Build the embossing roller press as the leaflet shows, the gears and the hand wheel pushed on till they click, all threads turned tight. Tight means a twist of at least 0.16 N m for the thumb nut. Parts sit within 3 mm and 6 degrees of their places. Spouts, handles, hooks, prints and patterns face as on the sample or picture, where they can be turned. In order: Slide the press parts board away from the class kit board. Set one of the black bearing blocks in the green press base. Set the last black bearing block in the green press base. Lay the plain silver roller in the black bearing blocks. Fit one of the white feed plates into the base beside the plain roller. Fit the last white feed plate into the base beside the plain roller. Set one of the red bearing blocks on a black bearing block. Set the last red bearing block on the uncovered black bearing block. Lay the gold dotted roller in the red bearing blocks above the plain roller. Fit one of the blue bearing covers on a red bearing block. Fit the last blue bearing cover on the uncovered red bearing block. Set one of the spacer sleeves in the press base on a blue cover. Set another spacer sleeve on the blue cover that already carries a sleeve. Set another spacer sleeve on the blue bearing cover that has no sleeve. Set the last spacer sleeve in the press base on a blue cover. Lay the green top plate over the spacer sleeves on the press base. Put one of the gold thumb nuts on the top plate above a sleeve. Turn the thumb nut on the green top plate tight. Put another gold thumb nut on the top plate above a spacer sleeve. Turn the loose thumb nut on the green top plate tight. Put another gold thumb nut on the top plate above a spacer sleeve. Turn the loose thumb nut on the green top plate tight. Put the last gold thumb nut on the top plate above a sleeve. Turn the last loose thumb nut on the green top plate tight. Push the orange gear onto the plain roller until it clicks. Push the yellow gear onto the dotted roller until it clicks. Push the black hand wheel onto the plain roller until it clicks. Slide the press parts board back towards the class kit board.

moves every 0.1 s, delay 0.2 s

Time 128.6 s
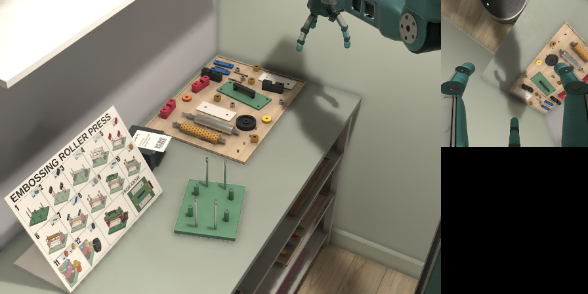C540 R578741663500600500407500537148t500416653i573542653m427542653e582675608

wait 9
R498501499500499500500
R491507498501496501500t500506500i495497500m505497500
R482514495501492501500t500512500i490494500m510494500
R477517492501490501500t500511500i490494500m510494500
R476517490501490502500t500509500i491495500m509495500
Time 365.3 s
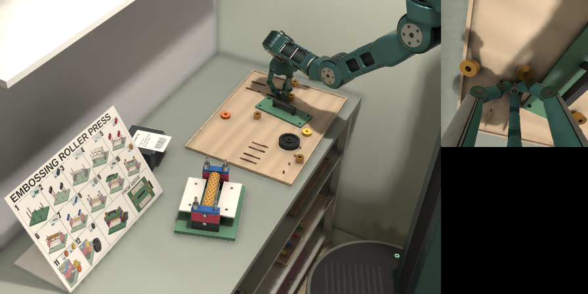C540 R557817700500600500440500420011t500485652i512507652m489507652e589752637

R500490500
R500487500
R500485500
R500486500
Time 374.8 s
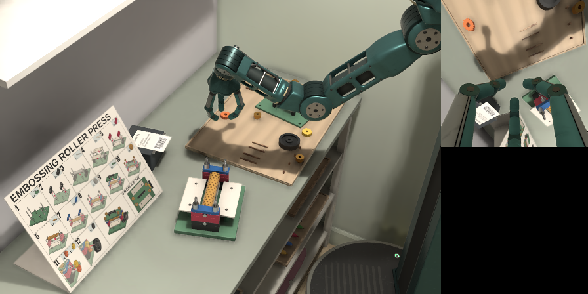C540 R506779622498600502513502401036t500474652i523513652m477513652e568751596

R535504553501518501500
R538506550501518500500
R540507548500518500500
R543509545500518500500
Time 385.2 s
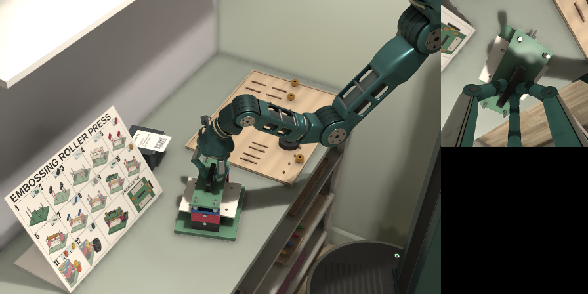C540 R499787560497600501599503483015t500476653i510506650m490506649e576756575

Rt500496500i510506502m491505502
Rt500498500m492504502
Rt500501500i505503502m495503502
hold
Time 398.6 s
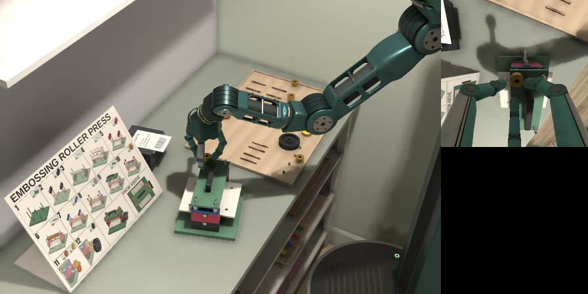C540 R492787577500600500577500437036t500475652i524514653m478513652e566748578

R484499517i498499499
R492498525i499499500
R503498525
R516498518
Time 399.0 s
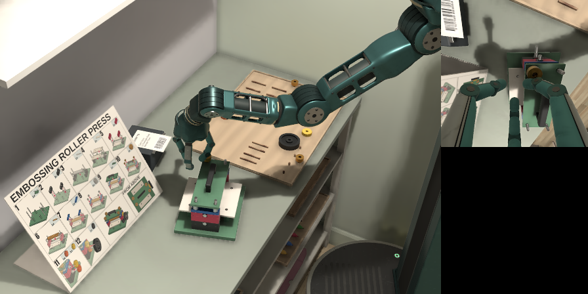C540 R484787575500600500577500436035t500475652i522513652m478513652e560740578

R524500507
R524502492
R517503485
hold
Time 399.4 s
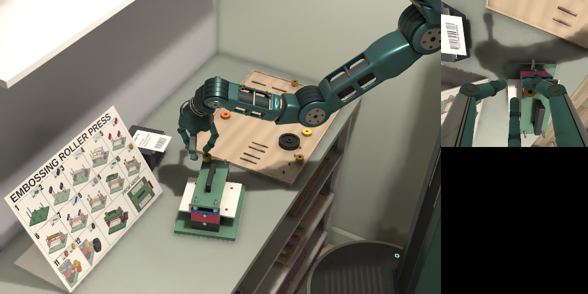C540 R488786584500600500577500436034t500475652i522513653m478513652e564746582

R501501497
hold
hold
R498499490i500500499
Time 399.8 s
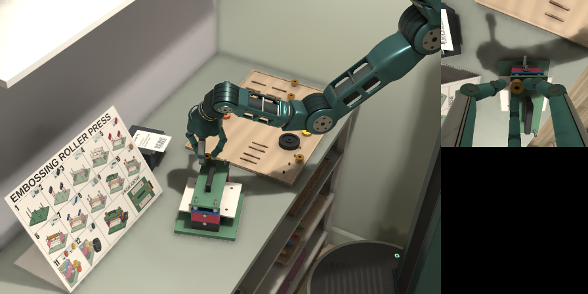C540 R492787581500600500577500436035t500475652i522513653m478513652e568750581

R495499481
R487500481
R480501490
R478500502
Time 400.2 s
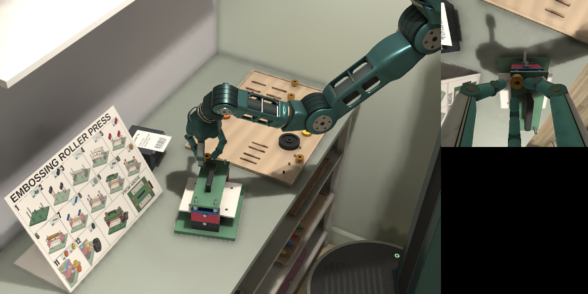C540 R491787577500600500577500437036t500475652i524514653m478513652e567748579

R481500513i499499500
R491500520
R501500523
R513500518
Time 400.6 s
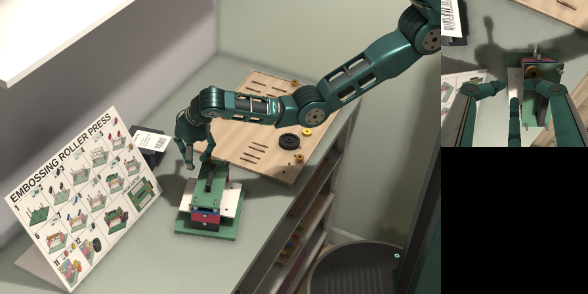C540 R484787575501600500577500436035t500475652i522513652m478513652e561741578

R520500510
R522500498i502501501
R520501487
R510502478i504502502
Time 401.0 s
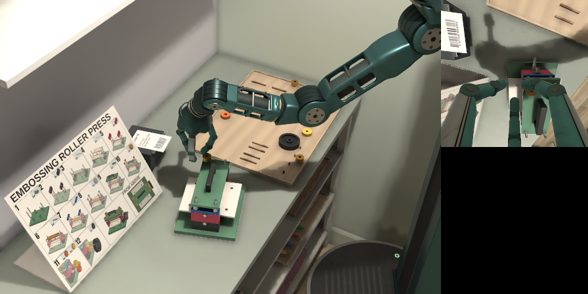C540 R485787583500600500577500436033t500475652i520511651m478513652e564745582

R499501476
R487500481
R480500490
R478500502i499499499
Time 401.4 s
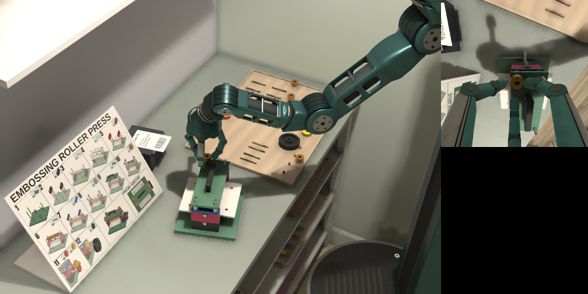C540 R491787577500600500577500437036t500475652i524514653m478513652e567748579

R482500513i498499499
R491500521i498499499
R501500523
R512501519
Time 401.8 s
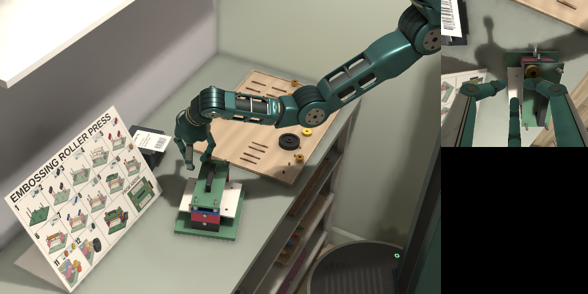C540 R484787575500600500577500436035t500474652i523513653m478513652e561741578

R520500511
R522500498i502501501
R519501487i504502502
R510501479
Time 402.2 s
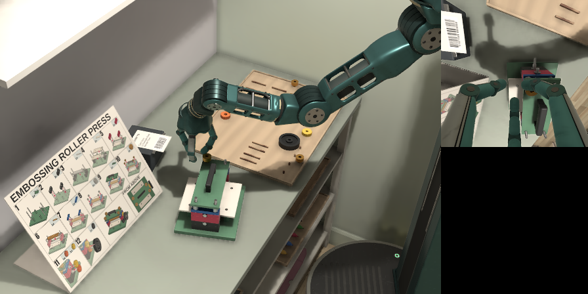C540 R485787583500600500577500436033t500474652i520511651m478513652e564746582

R499501476i502501501
R487500481
R480500490
R478500502
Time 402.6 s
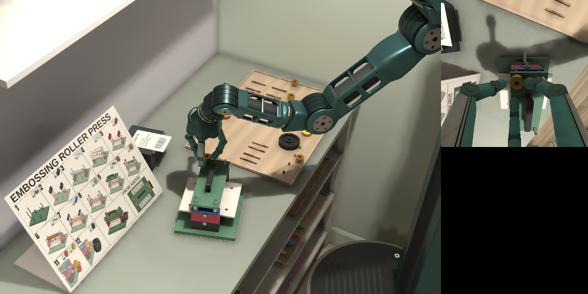C540 R492787577500600500577500437036t500474652i524514653m478513652e567748579

R481500512i498499499
R490500521i498499499
R500500524
R512501519
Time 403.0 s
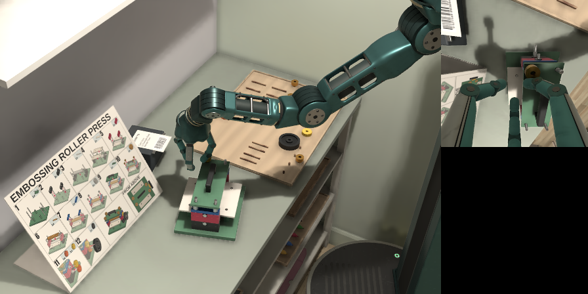C540 R484787576500600500577500436035t500474652i523513653m478513652e561741578

R520500511
R522500498
R520500489i503502501
R512501488i503502502
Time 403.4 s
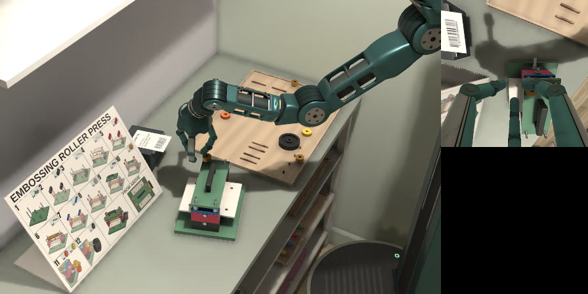C540 R487787584500600500577500436033t500474652i520511651m478513652e564745582

hold
hold
Ri499500499
hold
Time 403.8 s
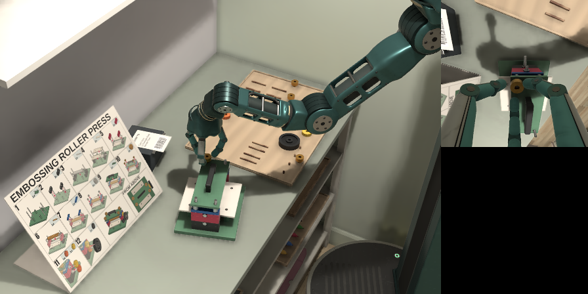C540 R492787581500600500577500437035t500474652i523513653m478513652e568750581

hold
R499500490
R495500481
R487500481
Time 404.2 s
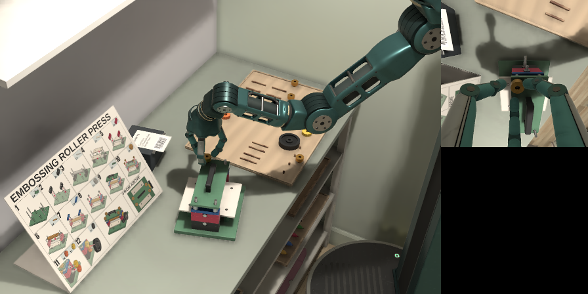C540 R492787581500600500577500436035t500474652i523513652m478513652e567749581

R481501489i498499500
R478500501
R481500513i498499500
R489498522
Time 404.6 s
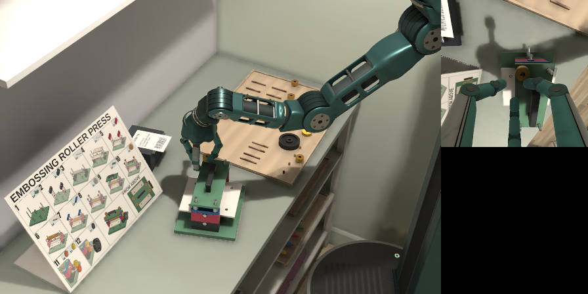C540 R488787574500600500577500436036t500474652i523514652m478513652e564744577

R499498525i501500500
R512498521
R522499512
R524501497
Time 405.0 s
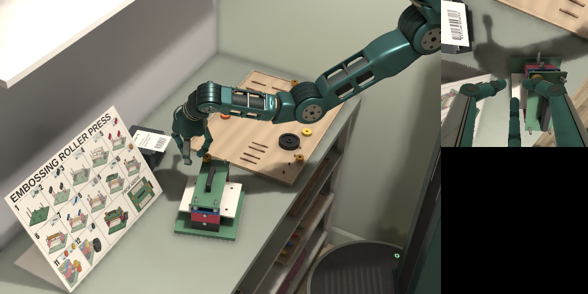C540 R482787581500600500577500436034t500475652i522512652m478513652e560741581

R519503486
R511503487
hold
hold
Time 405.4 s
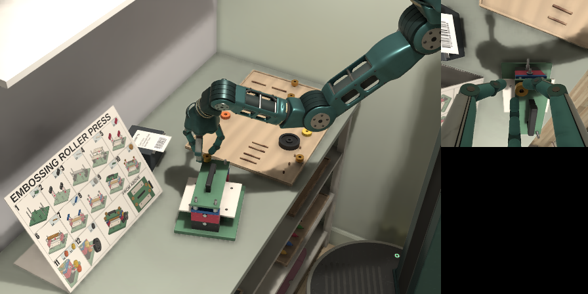C540 R491787582500600500577500436035t500474652i522513652m478513652e567749581

hold
R503502502t500502500i498499500m501499500
R506504502500498500500i496498499m503498499
R505504501500486500500t500506498i491495497m508495497
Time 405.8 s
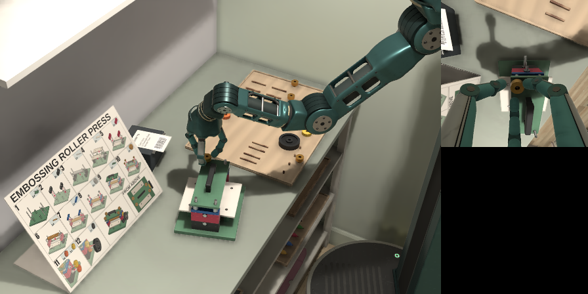C540 R492787581500600500577500436035t500474652i523513652m478513652e568750581

R501502500500476500500t500511496i486492494m514492494
R500501501500482500500t500503501i498499501m501499501
R500500501500498500500t500497501i502501501m497502502
R500500500500524500500t500502499i496497498m503498499
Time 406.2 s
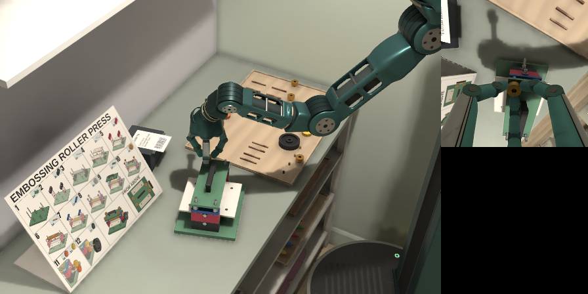C540 R494789581500600500587500451022t500479651i516509650m484509650e571753582

R500501499500546500500t500508496i489494494m510494495
R499500499500557500500t500509497i489494495m511494495
R499499500500560500500t500509497i489494495m511494495
R499499500500560500500t500510496i488493494m512493494
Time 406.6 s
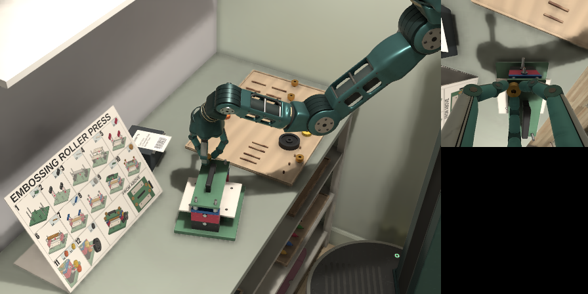C540 R494789581500600500571500429021t500480651i515509650m484509651e568750580

R499499500501556500500t500508496i490494495m510494495
R500499501501537500500t500502499i497498499m503498499
R500499501500512500500t500499500i501500500m499500500
R500499500499480500500t500498500i501501500
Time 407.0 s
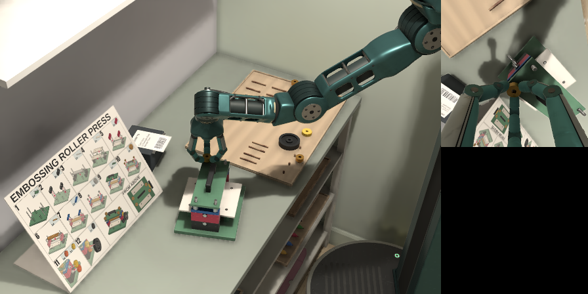C540 R494789581500600500495500400020t500481651i515509650m484509651e557735577

R500500500499455500500t500499500
R501501500500443500500
R501500501501439500500t500499501i501500501m499501501
R500500501501439500500t500504499i494497498m505497498
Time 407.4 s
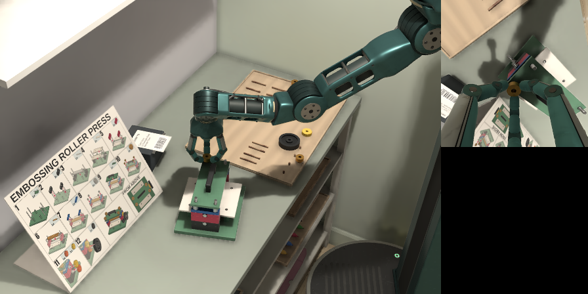C540 R494789581500600499512499401024t500478651i517510651m483510651e560739577

R500500501500441501500t500510496i488493494m511493494
R500500501500462501500t500512495i485491492m514492493
R500500501500488501500
R500500500500520500500
